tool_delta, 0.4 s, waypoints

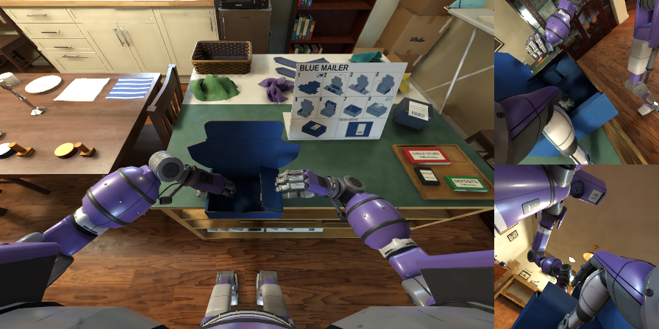R 102 464 208, -92 39 3, -39 -92 1, 57, tips 15 -9 123, 21 62 125, 4 63 125, -12 63 122. L -112 559 229, -4 100 8, -100 -4 -1, 96, tips 15 12 123, 21 -106 124, 4 -106 125, -12 -107 121. Base. Head 0 57. Camera 578, 0 84 54, 100 0 0

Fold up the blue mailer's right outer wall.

R498498517529500501499t501501500i500500500m500500500r500501500 L502501510495502500500t500500500i500500500m499495501r500500500 B500500500
